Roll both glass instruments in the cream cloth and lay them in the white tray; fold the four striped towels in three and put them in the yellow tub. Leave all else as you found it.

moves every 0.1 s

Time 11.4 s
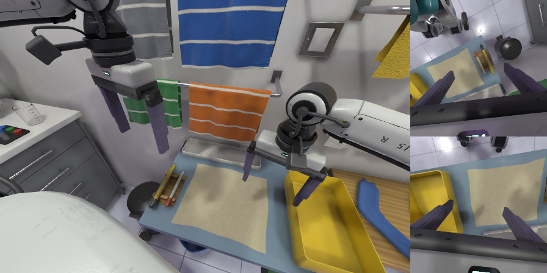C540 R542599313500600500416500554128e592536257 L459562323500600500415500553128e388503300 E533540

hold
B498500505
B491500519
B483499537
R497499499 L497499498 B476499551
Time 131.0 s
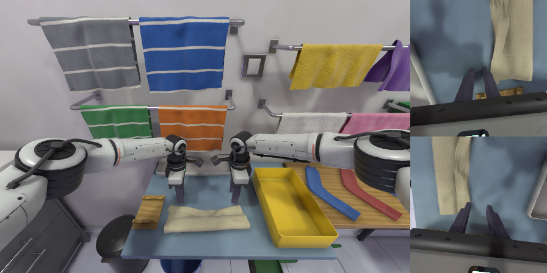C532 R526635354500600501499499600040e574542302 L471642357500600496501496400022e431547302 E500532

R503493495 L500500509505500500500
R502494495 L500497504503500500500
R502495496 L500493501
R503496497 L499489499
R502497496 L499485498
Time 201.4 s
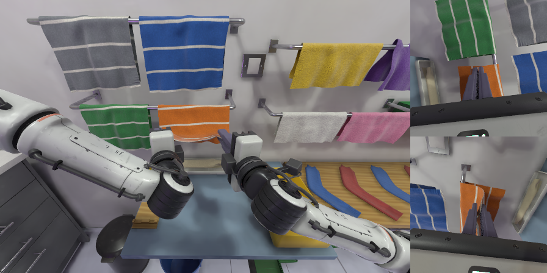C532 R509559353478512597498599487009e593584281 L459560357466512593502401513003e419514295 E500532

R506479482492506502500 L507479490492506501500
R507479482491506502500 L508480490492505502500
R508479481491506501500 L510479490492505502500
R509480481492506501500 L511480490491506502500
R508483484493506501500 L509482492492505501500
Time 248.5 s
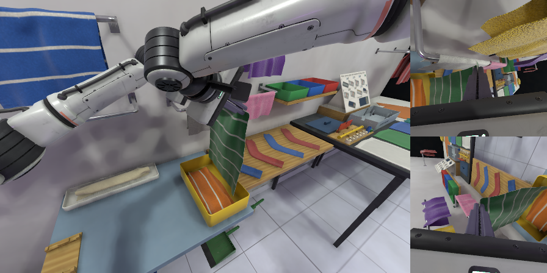C532 R524541354556552565452584475002e553488282 L500545399547550573548416526002e417536300 E500532

R515520508499500502500 L515519507499500502500
R509520505499500502500 L509520505
R505519503 L506519503500500501500
R504516502499500501500 L503517502500500501500
R502513501 L502513501
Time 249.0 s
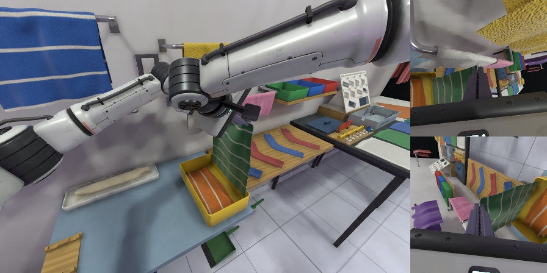C532 R528551356554554564450582473002e557492286 L504555401546551573550418527002e422540301 E500532

R501510500 L501509500
R500506500 L501506500
R500504500 L500504500500500501500
R500504500500500501500 L500504500
hold
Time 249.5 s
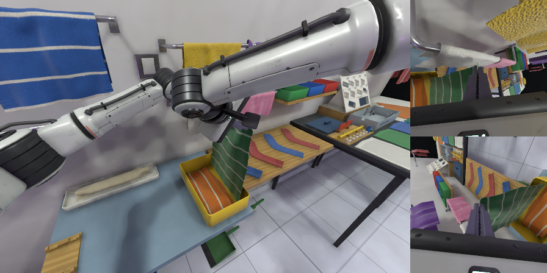C532 R528555357554555564449582473002e558494287 L504558401545552573551418527002e422541301 E500532

L500501500
hold
hold
R500500500
hold
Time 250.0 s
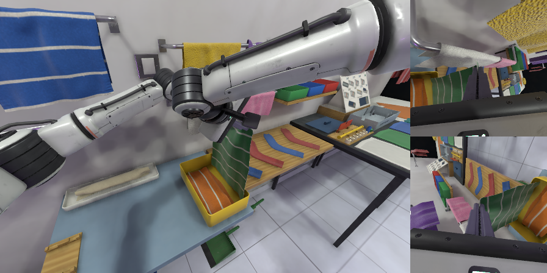C532 R528555357554555564449582473002e558494287 L504558401545552573551418527002e422542301 E500532

hold
hold
hold
hold
hold
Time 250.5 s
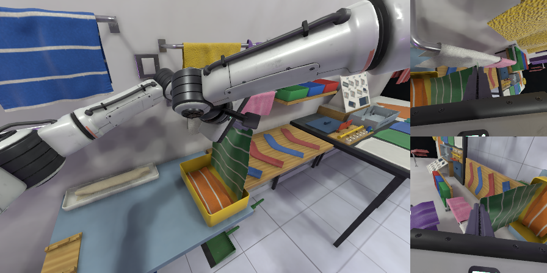C532 R528555357554555564449582473002e558494287 L504558401545552573551418527002e422542301 E500532

hold
hold
hold
hold
hold
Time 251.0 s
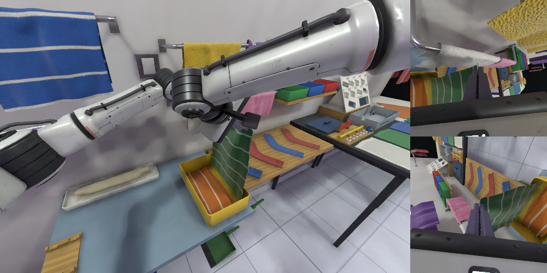C532 R528555357554555564449582473002e558494287 L504558401545552573551418527002e422542301 E500532

hold
hold
R499501500 L499501500
R498503500 L498503500
R495506499 L495506499
R492508498 L492508498499500500500
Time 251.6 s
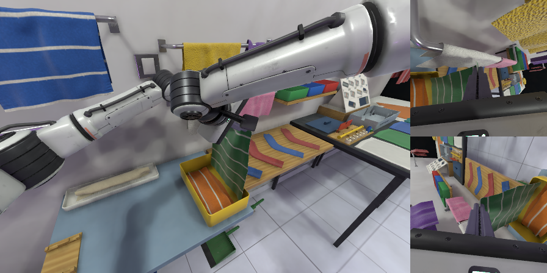C532 R527556356554555564449582473002e557494287 L503559401545552573551418527002e421542301 E500532

R488510496 L488511496
R485512493e485503502 L485512494
R483513491e484503501 L483513492499501501500
R482514491499500501500 L482513490
R484515492499500502500 L484514491499500502500
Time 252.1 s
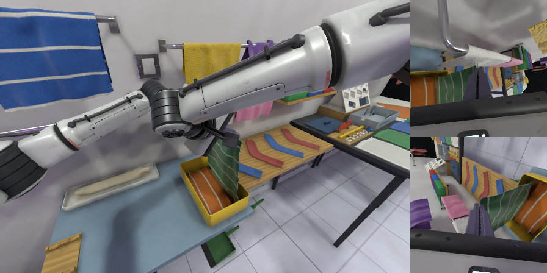C532 R520562353554555564449582473002e549497289 L496565398545553572551419528002e412546298 E500532

R485515493499500502500 L486516493
R486516493499500502500 L487517493499500502500
R487517493499500502500 L487517493
R487518493 L487518493499500501500
R488518493499500502500 L487518493499500502500
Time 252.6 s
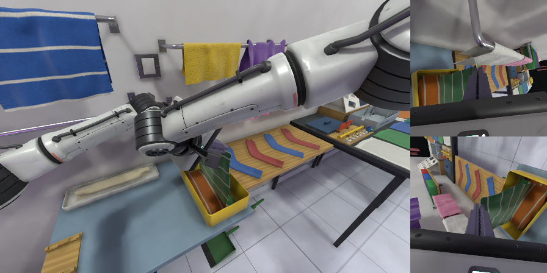C532 R511572349552558563447579471002e543502291 L487575393543555571553421529002e404551295 E500532

R487518493 L486518493499500502500
R486518493499500502500e486508501 L487518493499500502500
R486517493 L486518493
R487517493499500502500 L487517493499500501500
R490514494 L490514495499500501500
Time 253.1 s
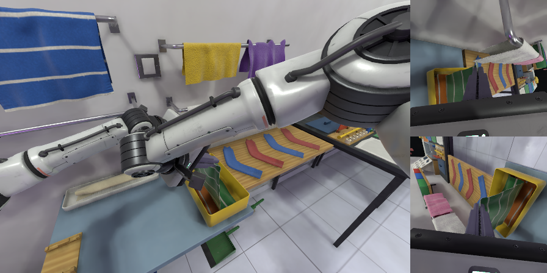C532 R504581345550560562444577470002e536507292 L480585389542557570555423530002e398555291 E500532

R492510496 L492511496
R495507497 L495507497
R497504498 L497503499500500501500
L499501500
hold
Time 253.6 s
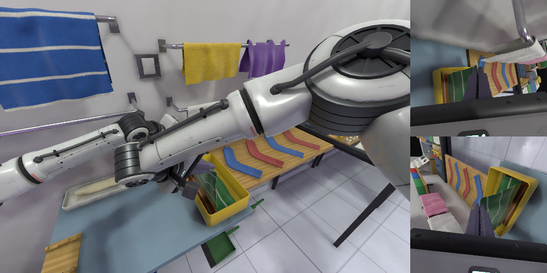C532 R501585343550561562444577470002e534509292 L478588388541558570557423531002e396556289 E500532

hold
hold
hold
hold
hold
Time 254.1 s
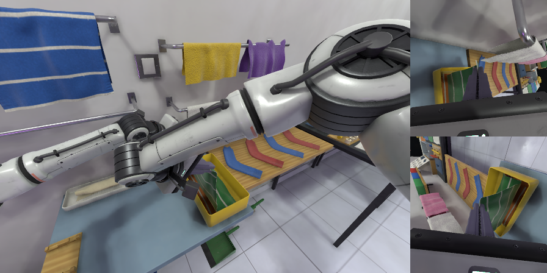C532 R501585343550561562444577470002e534509292 L478588388541558570557423531002e396556289 E500532

hold
hold
hold
hold
hold
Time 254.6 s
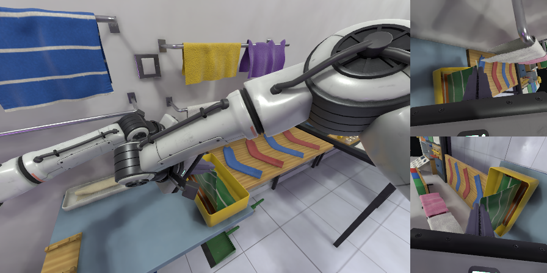C532 R501585343550561562444577470002e534509292 L478588388541558570557423531002e396556289 E500532

R501501501500500501500 L501501500
R502503501 L502503501
R506507503499500501500 L506508502
R509512505499500501500 L509513504499500501500
R513516507499500502500 L512517507
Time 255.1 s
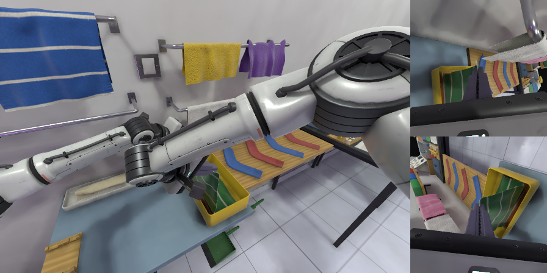C532 R504589345549562561443576469002e536510294 L481592389541559569557424531002e398557290 E500532

R515519508 L515518508500500502500
R515518508499500502500 L516518508500500502500
R515518508 L516517508
R516517508e511504504 L516517508499500501500
R516518508499500501500e510505504 L516517508
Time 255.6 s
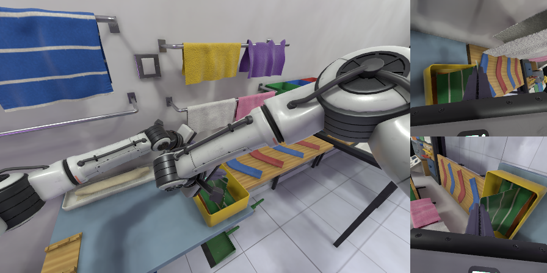C532 R513599349547564561441574468002e542514297 L489602394539561569559426532002e408561294 E500532

R517517509499500502500e513504504 L516517509499500502500
R517517509e513505504 L517518509
R517517508500500502500 L517516509500500501500
R515517508 L516516508500500501500
R516517509499500501500e517514506 L516517508499500502500
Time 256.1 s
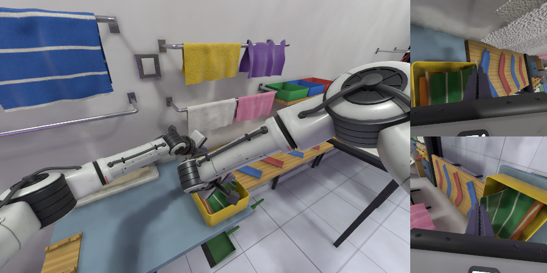C532 R522608354546566560439572467002e549518299 L498612399538563568561428533002e421564298 E500532

R516517509499500501500e520518507 L516517508
R515515508499500502500e518515505 L514515508500500501500
R512512506e515514504 L512512506500500501500
R507507503e512512503 L507508504
R504503502e507509502 L503504502
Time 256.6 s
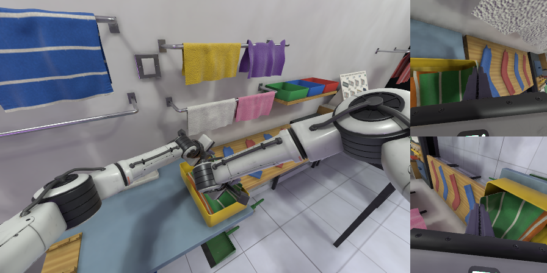C532 R528615358544568559438570466002e558526302 L504618402537564567562429533002e432565299 E500532

R500503500 L500503500
R497504499 L498503499500500501500
R494506497500500501500 L494506497499500501500
R491509495499500502500 L491509495499500501500
R488510494 L488510494
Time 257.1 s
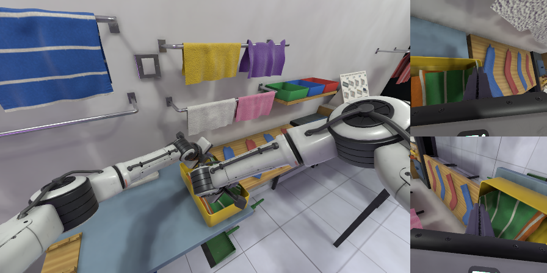C532 R525618356543569559436569466002e557529303 L502621401536565567563430534002e431566298 E500532

R487508493 L487509493500500501500
R485508492 L485508492
R485508492 L485507492
R486509492 L486509493499500500500e484501496
R486511493499500501500 L487511493499500501500
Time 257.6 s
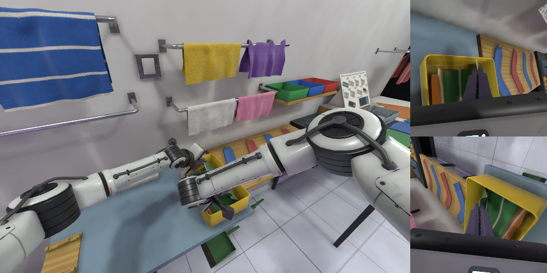C532 R519622352543569558436569466002e551533303 L494626397535565567563431534002e422569296 E500532

R487511493 L487511493
R488511493500500502500 L487512493499500501500
R488511494500499502500 L488511494499500501500
R489510495499499502500 L489510494499500502500
R492507496 L493507496
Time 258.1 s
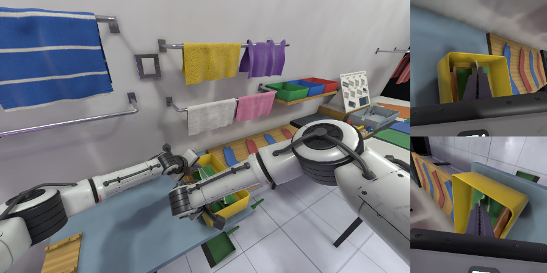C532 R511628349541571558435567464002e546538303 L487632393534567566565433535002e416571294 E500532

R495503498 L495504498
R498501499
hold
hold
hold
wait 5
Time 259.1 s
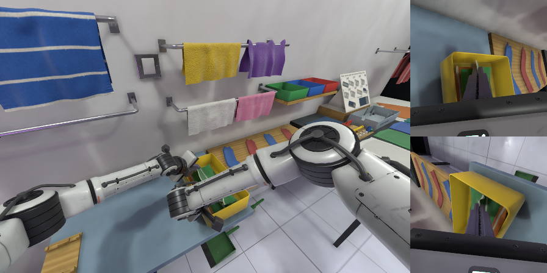C532 R511629348541571558435567464002e545539302 L487632393534567566565433535002e415571293 E500532

R497502499 L499500499
R494504497 L498500499
R493505496 L497500498
R494504497500500500514 L497500498500500500514
hold
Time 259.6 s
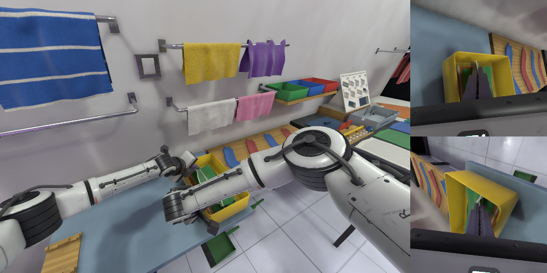C532 R508631347541571558435567464002e542541302 L486632392534567566565433535002e414571293 E500532

hold
hold
hold
L500499501
hold
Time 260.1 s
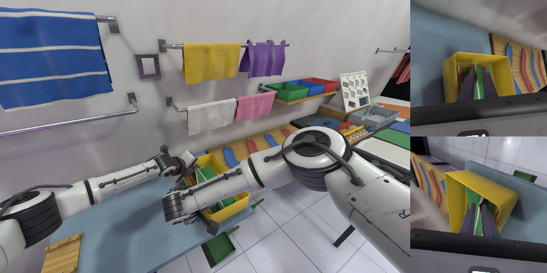C532 R508631347541571558435567464016e542541302 L486632392534567566565433535016e414571293 E500532

R501499500 L501499501
R502498501 L502499501
R502497501 L502498501
R502497501 L502497501
R499496499 L499495499
